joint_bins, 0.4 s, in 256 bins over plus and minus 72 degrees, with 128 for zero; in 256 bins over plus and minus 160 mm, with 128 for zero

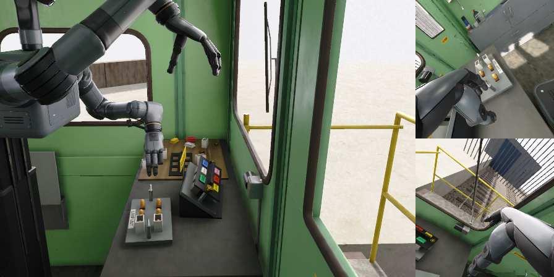R joints 80 65 -35 95 -108 100 -139, 562 -151 519, 0 0 -100, 100 0 0, 96, tips 17 -13 122, 29 106 123, 6 107 125, -18 107 121. L joints -4 49 -26 137 58 -69 -26, 376 123 113, -1 0 -100, -28 96 0, 53, tips 17 -12 124, 27 -81 125, 6 -82 125, -13 -40 66. Torso joints 776. Base. Camera 655 -1095 639, -5 95 -31, 100 6 1

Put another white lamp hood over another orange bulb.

128 128 128 128 128 128 128 255 128 128 128 128 128 128 128 128 128 128 128 128 102 140 157 127 150 135 105 142 128 128 128 128 128 128 128 128 128 128 128 128 129 128 128 128
